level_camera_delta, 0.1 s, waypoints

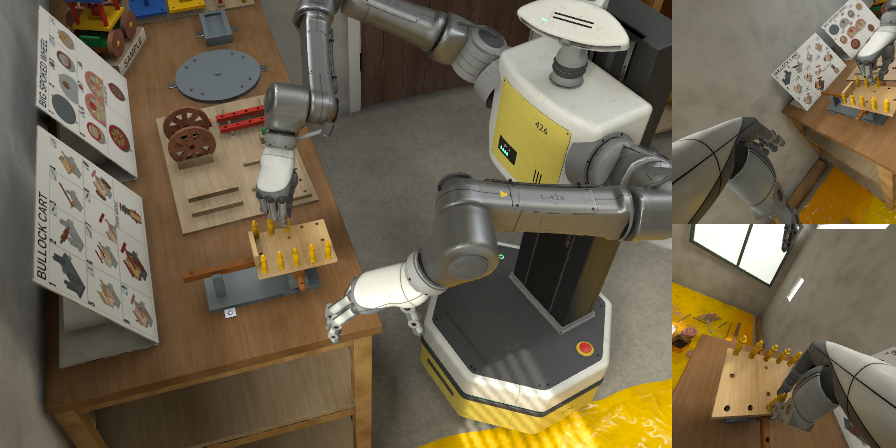R -140 1040 956, -1 100 -6, -26 -6 -96, 2, tips 16 36 134, 17 61 136, 7 48 69, -11 47 60. L 33 881 591, 0 100 0, 100 0 -5, 104, tips 9 10 133, 25 -112 135, 7 -113 135, -11 -113 131. Base. Camera 1174, -3 74 67, 100 3 0

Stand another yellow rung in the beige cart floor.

R500500500500500501499t500500500i500501500m500500500r500500500 L500500500 B500500500
